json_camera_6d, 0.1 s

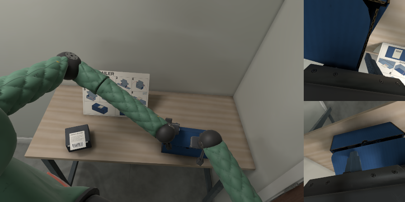R 227 218 1009, -2 29 96, -99 -13 2, 0. L 93 122 1090, 17 -7 98, -98 -13 16, 63. Base. Camera 1882, 7 -66 -75
{"right": {"position": [0.227, 0.218, 1.009], "rotation": [-0.127, 0.949, -0.289, -0.992, -0.127, 0.019], "gripper": 0.000}, "left": {"position": [0.093, 0.122, 1.090], "rotation": [-0.120, 0.988, 0.096, -0.978, -0.134, 0.161], "gripper": 0.063}, "base": [0.000, 0.000, 0.000]}

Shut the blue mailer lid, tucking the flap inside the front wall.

{"right": {"position": [0.228, 0.213, 1.030], "rotation": [-0.127, 0.949, -0.287, -0.992, -0.127, 0.020], "gripper": 0.000}, "left": {"position": [0.094, 0.122, 1.090], "rotation": [-0.121, 0.988, 0.098, -0.978, -0.135, 0.160], "gripper": 0.063}, "base": [0.000, 0.000, 0.000]}
